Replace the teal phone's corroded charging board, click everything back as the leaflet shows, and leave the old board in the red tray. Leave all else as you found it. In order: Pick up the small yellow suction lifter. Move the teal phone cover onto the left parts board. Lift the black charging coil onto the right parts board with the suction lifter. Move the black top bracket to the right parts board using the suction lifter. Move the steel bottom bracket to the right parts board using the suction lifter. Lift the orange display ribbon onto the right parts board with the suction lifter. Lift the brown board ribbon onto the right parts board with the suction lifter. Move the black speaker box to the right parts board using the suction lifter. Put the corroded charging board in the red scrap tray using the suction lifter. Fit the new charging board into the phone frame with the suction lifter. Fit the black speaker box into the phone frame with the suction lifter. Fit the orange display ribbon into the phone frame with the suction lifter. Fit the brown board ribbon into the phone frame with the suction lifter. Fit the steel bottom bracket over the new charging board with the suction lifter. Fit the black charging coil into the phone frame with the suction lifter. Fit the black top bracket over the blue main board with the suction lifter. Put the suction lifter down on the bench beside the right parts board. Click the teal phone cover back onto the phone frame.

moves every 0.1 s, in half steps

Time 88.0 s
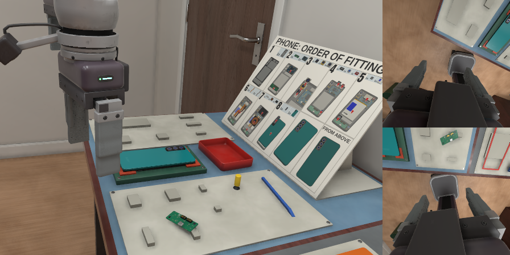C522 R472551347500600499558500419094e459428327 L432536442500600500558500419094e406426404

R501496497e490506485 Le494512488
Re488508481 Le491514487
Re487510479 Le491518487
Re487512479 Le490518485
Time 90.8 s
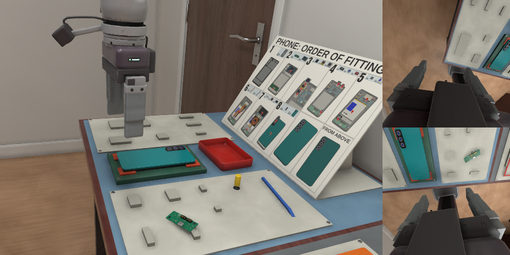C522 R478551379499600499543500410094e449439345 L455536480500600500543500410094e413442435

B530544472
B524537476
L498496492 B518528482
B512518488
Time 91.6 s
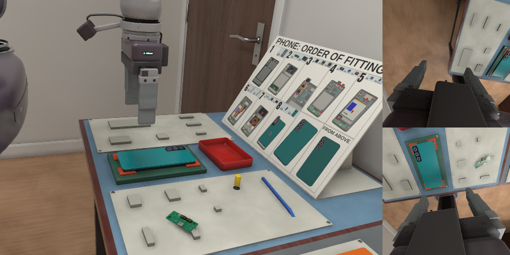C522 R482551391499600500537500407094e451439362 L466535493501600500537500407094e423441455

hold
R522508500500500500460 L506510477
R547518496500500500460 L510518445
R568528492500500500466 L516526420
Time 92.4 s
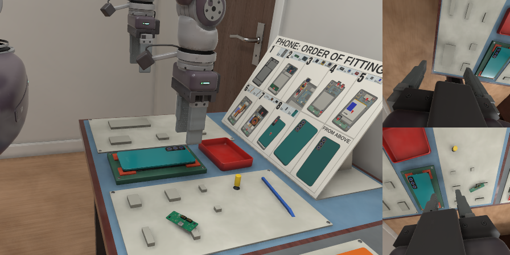C522 R508562390498600500537500407045e469450367 L473547466500600501537501407094e428442445

R584540493 L520536402
R582542494 L521538404
R580542495 L519538405
R568540497 L519538405
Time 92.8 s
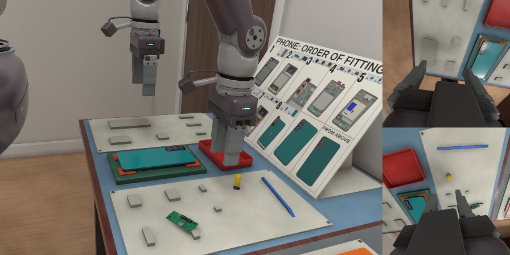C522 R526572389498600500537500407045e482462368 L478556445500600501537501407094e434445437

R552536496 L519540405
R530526498500502496500 L519542405
R513516500 L520540407497502499500
R504506500501500497500 L518542408
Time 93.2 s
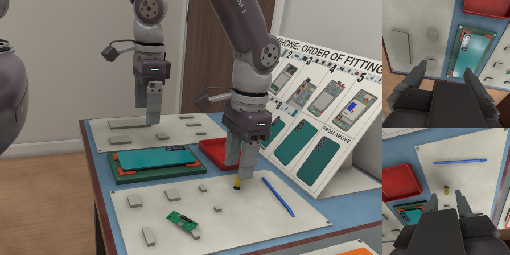C522 R532577389500600500536500407045e488470369 L483565424500600501536501407094e442451427

L519544410
R497498499 L517542422
L514536439
L508526462
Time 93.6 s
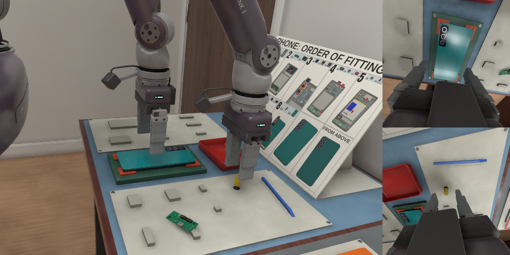C522 R532577389500600500537500407045e488470369 L486574409500600500536500407094e449459417

L503516483
L500506496
L499502498500500500500
hold
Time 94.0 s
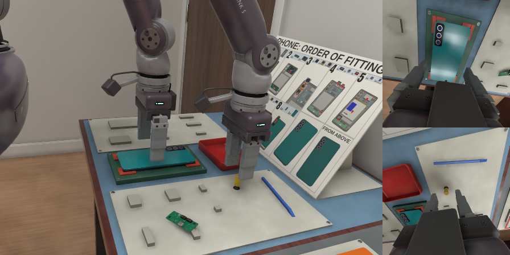C522 R532577389500600500536500407045e488470369 L487576408500600500536500407094e450461415

hold
hold
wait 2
R496496502 L496496502
hold
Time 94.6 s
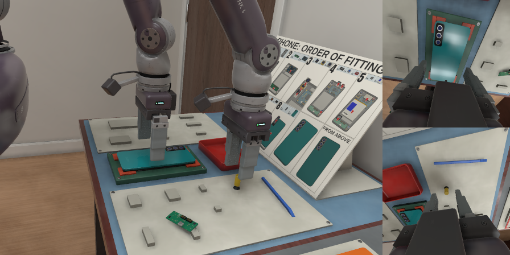C522 R532577389500600500536500407045e488470369 L487576408500600500536500407094e450460415

hold
R497498499
hold
R500500500500502500500 L500502500
R503510501500508500500 L511518508
R503522501500514500500 L521532514
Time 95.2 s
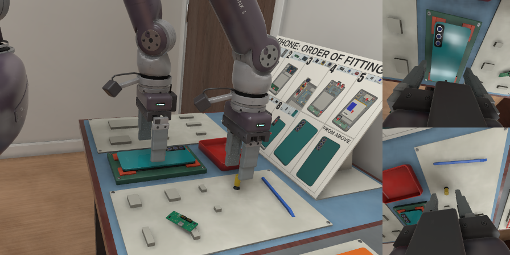C522 R532578389500600500534500406045e488471369 L488577408500600500536500407094e452462416

R502530499500516500500 L516530510
R500528500500514500485 L504520503499500498500
R497518499502508499500 L497510499
R496508500 L496506500
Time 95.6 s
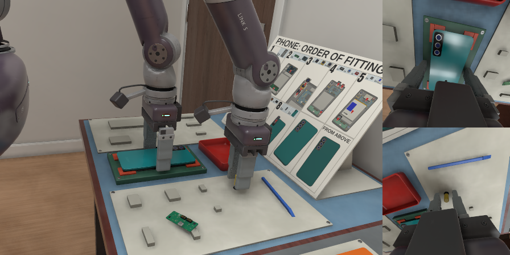C522 R533584389500600500525500403030e490475370 L490583410500600500536500407094e455466416

hold
R498500501
R498500501500500500470 L500498500500500500478
hold
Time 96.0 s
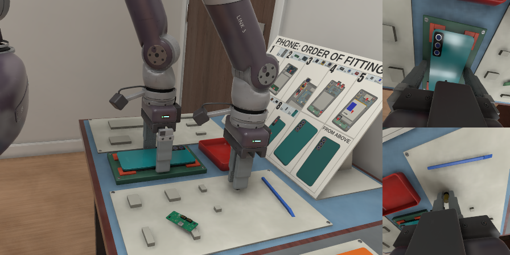C522 R532585389500600501525501403011e490475370 L490583410500600500536500407094e455467416

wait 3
L498498501500500500492
hold
hold
L497498499500496500500
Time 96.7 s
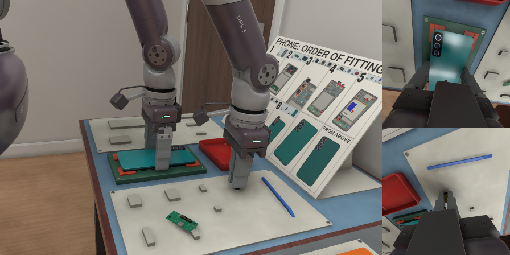C522 R532585389500600501525501403010e490475370 L490583410500600500536500407077e455467416

L497498499500492500500
L496498502500490500500
L498498501500488500500
L498496501
hold
L498494501500496500500
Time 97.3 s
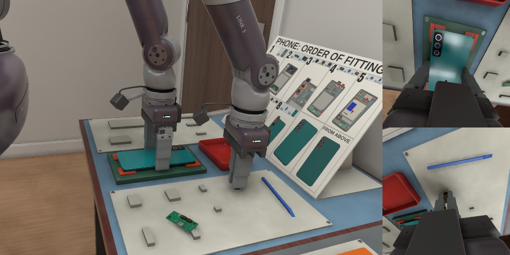C522 R532585389500600500525501403010e490475370 L490583410500600500538500407078e455467416

L498490501500502500500
L496486502
L496482504
L490476521500502500500
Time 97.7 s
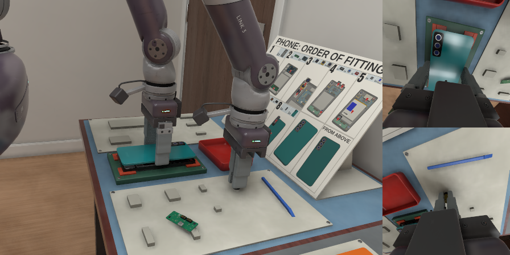C522 R532585389500600500525501403010e490475370 L490580410500600500537500407078e454465416

L486474534
L486484534
L488494524
L493498513
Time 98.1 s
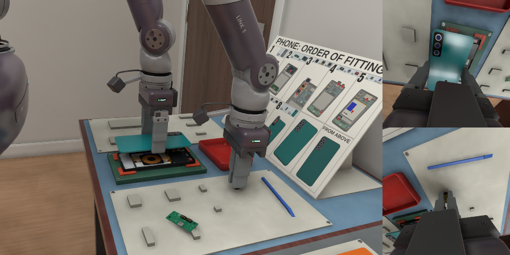C522 R532585389500600500525501403010e490475370 L487577417500600499536499407078e451461421

hold
hold
hold
hold
L488494524
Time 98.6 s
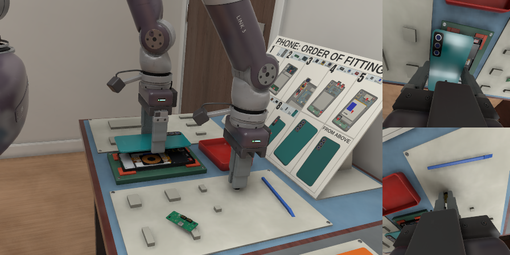C522 R532585389500600501525501403010e490475370 L487577418500600500536500407078e451461421

L477490552
L466490575
L459494592
L456498599502498499500
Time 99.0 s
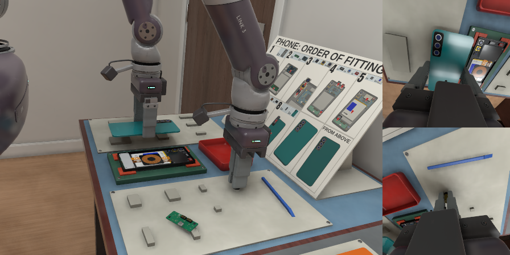C522 R532585389500600501525501403010e490475370 L479576435500600499536499407078e448458431

L455500597
L455508597
L456516594
L459526583
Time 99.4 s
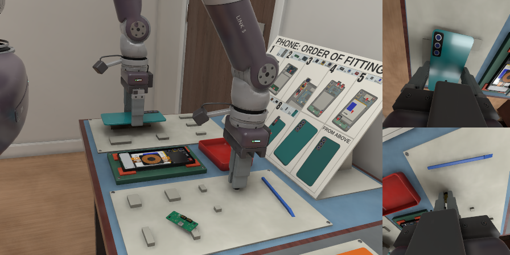C522 R532585389500600501525501403010e490475370 L470579456501600499537499407078e444458445

L468532565
R499498498 L480530539
L490524516
L497516504
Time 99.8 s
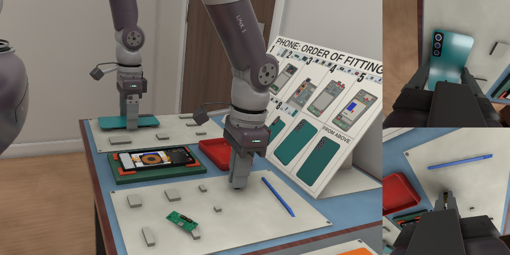C522 R532585389500600500525500403010e490475370 L466585463500600500537500407078e445462453

L497508499
L497502499500498500500
L499498498500498500517
L500498500
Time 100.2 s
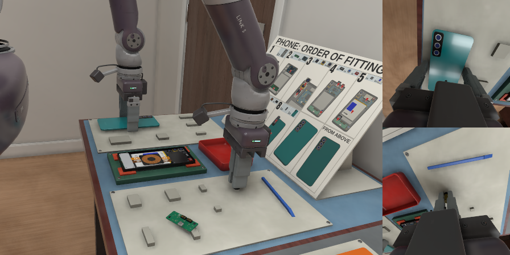C522 R532585389500600500525500403010e490475370 L466586463500600500538500407094e445463453

hold
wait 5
L498500496
hold
hold
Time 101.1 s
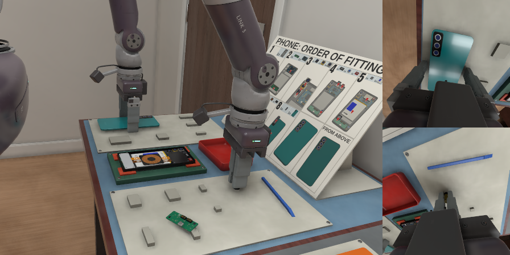C522 R532585389500600500525501403010e490475370 L466586463500600500538500407094e446464453

hold
R486480503500498500500 L497476499
R470462506500496500500 L499456498497500499460
R444456513500494500500 L505454484486500494460
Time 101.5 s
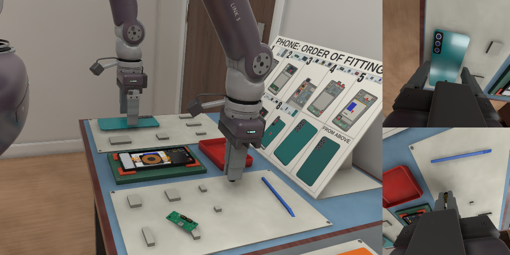C522 R528580390500600501527500404010e488471370 L467580462501600498538498407064e443460452

R421462520498494501500 L516464465474498489460
R409470524498494501500 L530472444470496486460
R404478524501494502500 L540478428468496485461
R402486523501494502500 L544484419466498486500
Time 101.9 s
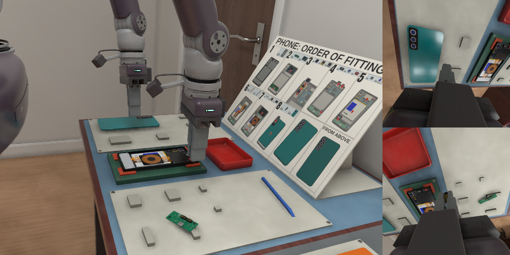C522 R508574396501600500531500405010e476460373 L474575450511596476538474412000e439457450

R402492523501494502500 L545490417466498486500
R404498524499494503500 L542496416467496483500
R412504522499494503500 L542498418467496483500
R434512516501496502500 L542502420465496484500
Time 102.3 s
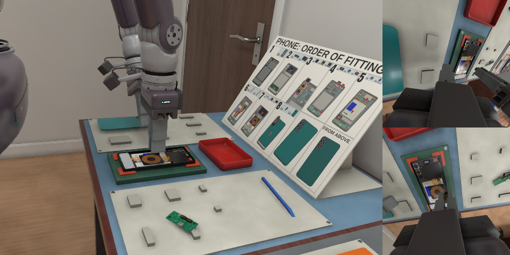C522 R489574400501600499535499406010e466456377 L484574432522586454536449422000e442462447

R458516510 L541508421465496484500e529542494
R480514505 L536514430467496483500
R494508501 L531518442467496483500
R497502499 L519516461465496484500
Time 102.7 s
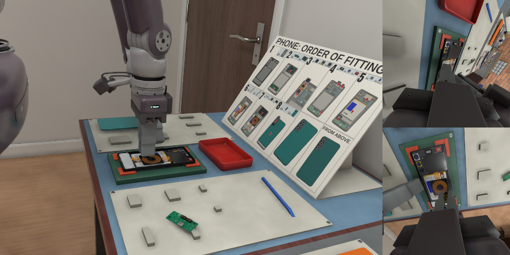C522 R485577402500600500535500406010e464457380 L492578418532569436530428438000e448472446

L507510478468498485500
R497500499 L503504492481498489500
L498502496494498496500
hold
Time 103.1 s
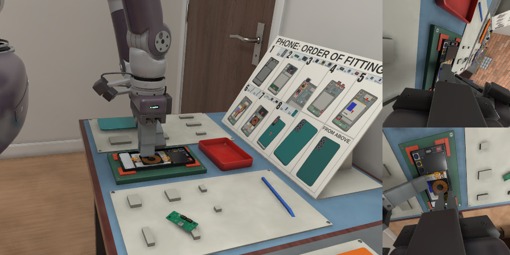C522 R485577402500600500535500406010e464457380 L492579416537560428527420447000e449480449

hold
R499498498
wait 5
R499500498
hold
R499498498
hold
R499500498500498500500 L500500500
